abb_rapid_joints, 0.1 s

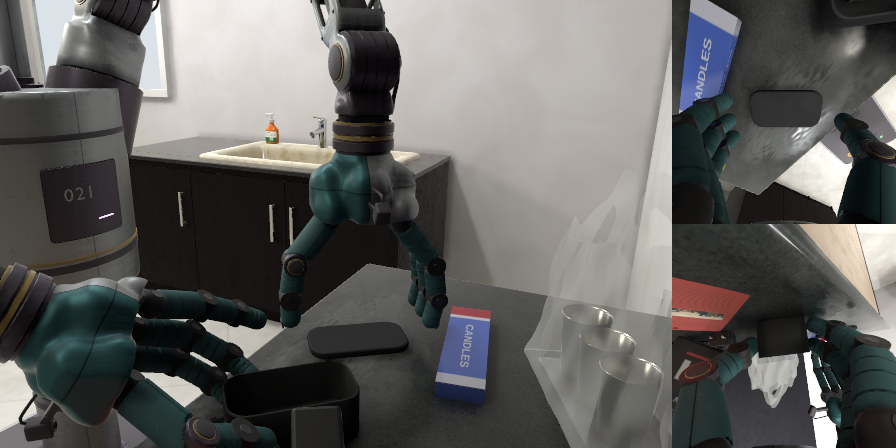R joints 64 78 52 98 -38 17 -155, 761 -177 869, 46 68 -57, -78 62 11, 80, tips 0 -57 232, 37 49 234, 0 52 235, -37 124 232. L joints -5 62 0 86 -32 39 77, 745 82 882, -1 0 -100, -71 -71 0, 175, tips 0 105 233, 37 -97 235, 0 -98 235, -37 -98 235. Torso joints 220. Camera 1138 -535 1228, -56 78 -29, 81 58 0
T_ROB_R: MoveAbsJ [64.4,78.0,51.7,97.5,-38.4,17.1,-155.0], vmax, fine, tool0;
T_ROB_R: g_MoveTo 80.4;
T_ROB_R: Set_thumb [0.0,-56.7,231.9];
T_ROB_R: Set_index [36.8,48.9,234.5];
T_ROB_R: Set_middle [0.0,52.0,234.6];
T_ROB_R: Set_ring [-36.8,124.4,232.5];
T_ROB_L: MoveAbsJ [-5.4,61.6,-0.4,86.0,-32.5,39.1,76.8], vmax, fine, tool0;
T_ROB_L: g_MoveTo 174.6;
T_ROB_L: Set_thumb [0.0,104.9,232.8];
T_ROB_L: Set_index [36.8,-97.5,234.7];
T_ROB_L: Set_middle [0.0,-98.0,234.9];
T_ROB_L: Set_ring [-36.8,-98.3,234.8];
Set_torso [219.8];

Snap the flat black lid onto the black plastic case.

T_ROB_R: MoveAbsJ [64.4,78.1,51.7,97.5,-38.5,17.0,-155.2], vmax, fine, tool0;
T_ROB_R: g_MoveTo 65.5;
T_ROB_R: Set_thumb [0.0,-47.0,230.1];
T_ROB_R: Set_index [36.9,42.6,233.6];
T_ROB_R: Set_middle [0.0,42.5,232.9];
T_ROB_R: Set_ring [-36.9,124.9,231.7];
T_ROB_L: MoveAbsJ [-5.4,62.1,-0.6,85.8,-32.6,38.6,76.8], vmax, fine, tool0;
T_ROB_L: g_MoveTo 169.2;
T_ROB_L: Set_thumb [0.0,99.9,231.8];
T_ROB_L: Set_index [36.9,-97.2,234.7];
T_ROB_L: Set_middle [0.0,-97.1,235.0];
T_ROB_L: Set_ring [-36.9,-97.3,234.8];
